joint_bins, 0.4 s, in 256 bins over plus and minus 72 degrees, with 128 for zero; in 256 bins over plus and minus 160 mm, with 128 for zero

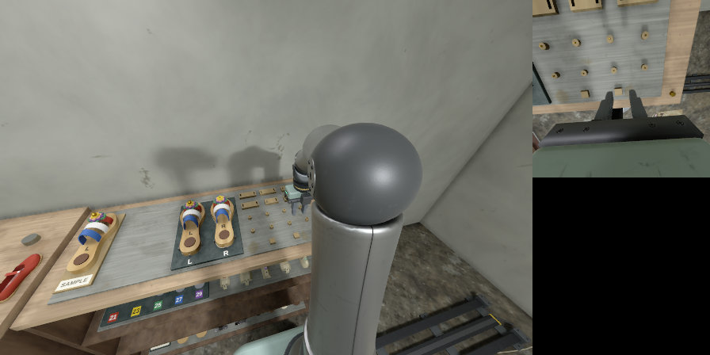R joints -14 10 -31 117 6 55 -21, 434 -99 117, 0 0 -100, 1 -100 0, 29. Torso joints 464. Base. Camera 17 129 625, 77 -19 -60, -24 -97 0

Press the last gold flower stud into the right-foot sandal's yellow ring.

146 131 121 129 131 126 101 66 128 128 128 128
